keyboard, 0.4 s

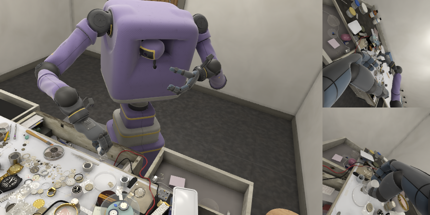R -118 594 594, 21 97 -11, 77 -23 -59, 16, tips 17 22 105, 26 54 107, 7 54 107. L 106 425 843, -99 -13 -8, 1 -60 80, 63, tips 17 -3 108, 26 -82 107, 7 -82 107. Camera 720, 8 56 83, 99 -14 0

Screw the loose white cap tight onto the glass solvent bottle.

R> a13 r14 w29 k5 q14 l7 x15 L> a56 f65 s23 i10 e3 j11 x1 thumb 0 -4 0 index 0 4 -1 middle 0 6 -1
